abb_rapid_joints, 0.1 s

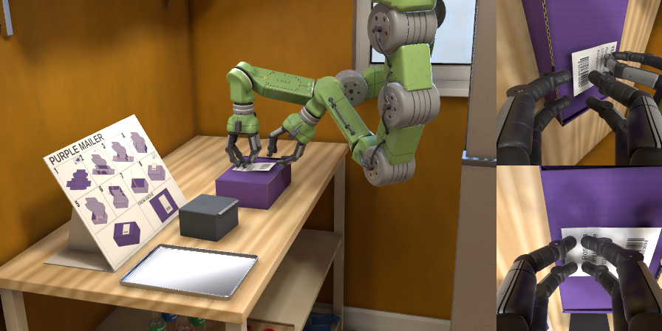R joints -17 9 55 39 135 127 -29, 561 -48 92, 3 1 -100, -100 -2 -3, 4, tips 18 -10 147, 18 10 146, -18 10 147, -18 -10 147. L joints -46 -12 22 111 122 108 3, 452 -44 121, 62 -8 -78, 78 -2 63, 19, tips 19 18 146, 18 -18 147, -18 -18 147, -18 17 146. Torso joints 729. Base. Camera -104 1612 656, 35 -89 -31, -93 -35 -4
T_ROB_R: MoveAbsJ [-17.3,8.6,55.4,39.5,134.8,127.1,-29.1], vmax, fine, tool0;
T_ROB_R: g_MoveTo 4.2;
T_ROB_R: Set_thumb [18.5,-10.2,146.5];
T_ROB_R: Set_index [18.4,10.0,146.5];
T_ROB_R: Set_middle [-18.4,10.2,146.7];
T_ROB_R: Set_ring [-18.4,-10.2,146.7];
T_ROB_L: MoveAbsJ [-46.0,-12.3,22.4,110.5,122.3,107.6,3.0], vmax, fine, tool0;
T_ROB_L: g_MoveTo 19.3;
T_ROB_L: Set_thumb [18.6,17.7,146.3];
T_ROB_L: Set_index [18.4,-17.6,146.6];
T_ROB_L: Set_middle [-18.4,-17.8,146.5];
T_ROB_L: Set_ring [-18.4,16.9,146.3];
Set_torso [728.9];
Set_base [0.0,0.0,0.0];

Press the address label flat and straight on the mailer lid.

T_ROB_R: MoveAbsJ [-17.2,8.9,54.0,39.1,135.4,126.1,-28.7], vmax, fine, tool0;
T_ROB_R: g_MoveTo 7.9;
T_ROB_R: Set_thumb [19.0,-13.0,148.5];
T_ROB_R: Set_index [18.4,10.5,146.9];
T_ROB_R: Set_middle [-18.4,11.4,147.5];
T_ROB_R: Set_ring [-18.4,-11.7,147.3];
T_ROB_L: MoveAbsJ [-45.8,-12.1,22.4,110.4,122.3,107.7,2.8], vmax, fine, tool0;
T_ROB_L: Set_thumb [18.6,17.3,146.3];
T_ROB_L: Set_index [18.4,-17.9,146.6];
T_ROB_L: Set_middle [-18.4,-17.7,146.6];
T_ROB_L: Set_ring [-18.4,17.1,146.4];
Set_base [0.0,-0.1,0.0];
